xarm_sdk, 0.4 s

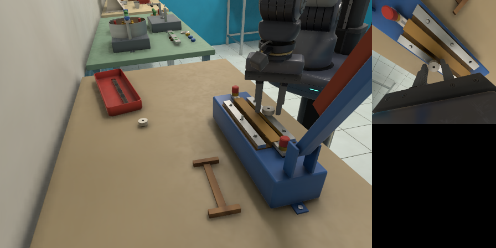R 509 121 102, 0 0 -100, 47 -88 0, 34. Base. Camera 983 391 399, -54 -65 -54, -74 67 -5
arm.set_servo_cartesian([508.6, 121.1, 102.5, -179.9, 0.1, 27.9])
arm.set_gripper_position(262)
base.move(0.0, 0.0, 0.0)

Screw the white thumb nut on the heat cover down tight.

arm.set_servo_cartesian([508.9, 120.7, 102.1, -179.8, -0.3, 80.9])
base.move(-0.1, 0.0, 0.0)
